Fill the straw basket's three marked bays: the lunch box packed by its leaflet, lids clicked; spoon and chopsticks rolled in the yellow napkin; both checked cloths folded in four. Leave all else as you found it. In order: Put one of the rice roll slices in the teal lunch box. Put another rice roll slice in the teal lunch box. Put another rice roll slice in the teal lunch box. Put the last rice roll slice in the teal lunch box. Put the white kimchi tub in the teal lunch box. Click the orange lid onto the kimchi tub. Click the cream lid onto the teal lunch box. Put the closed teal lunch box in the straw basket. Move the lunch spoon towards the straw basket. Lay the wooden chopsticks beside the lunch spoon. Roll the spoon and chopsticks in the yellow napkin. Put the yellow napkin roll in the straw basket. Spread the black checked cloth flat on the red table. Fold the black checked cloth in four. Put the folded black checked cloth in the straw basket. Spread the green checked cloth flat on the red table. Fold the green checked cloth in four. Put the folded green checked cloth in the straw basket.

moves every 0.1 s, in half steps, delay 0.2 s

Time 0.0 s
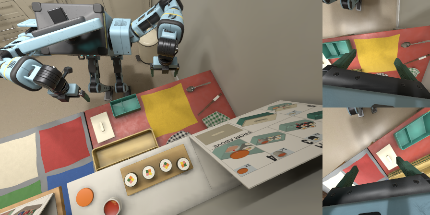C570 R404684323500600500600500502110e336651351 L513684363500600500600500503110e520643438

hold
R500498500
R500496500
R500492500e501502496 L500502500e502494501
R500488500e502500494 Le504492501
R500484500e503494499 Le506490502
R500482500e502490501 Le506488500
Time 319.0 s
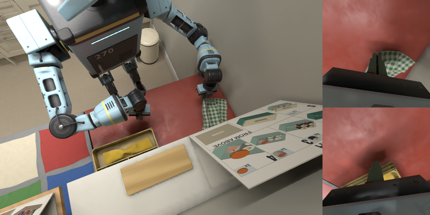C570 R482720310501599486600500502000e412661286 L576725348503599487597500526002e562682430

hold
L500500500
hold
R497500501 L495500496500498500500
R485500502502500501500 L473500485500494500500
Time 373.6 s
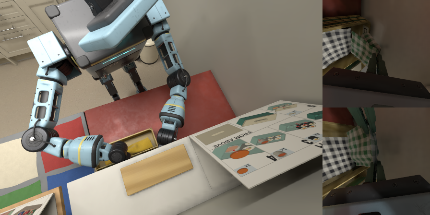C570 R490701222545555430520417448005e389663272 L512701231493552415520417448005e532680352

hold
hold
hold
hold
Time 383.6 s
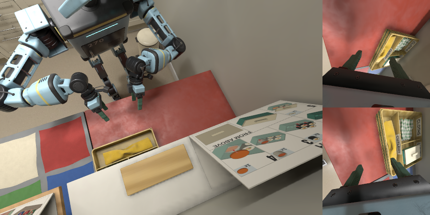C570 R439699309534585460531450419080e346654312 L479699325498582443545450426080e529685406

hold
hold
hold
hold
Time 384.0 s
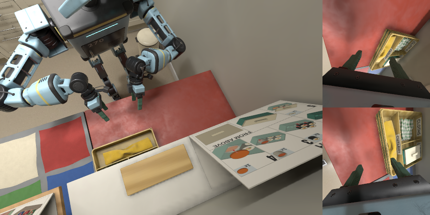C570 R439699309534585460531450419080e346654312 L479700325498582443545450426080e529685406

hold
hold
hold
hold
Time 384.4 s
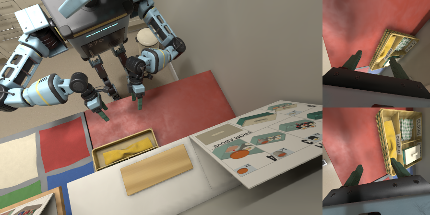C570 R439699309534585460531450419080e346654312 L479700325498582443545450426080e529685406

hold
hold
hold
hold
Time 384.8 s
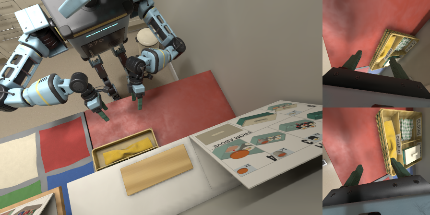C570 R439699309534585460531450419080e346654312 L479700325498582443545450426080e529685406

done
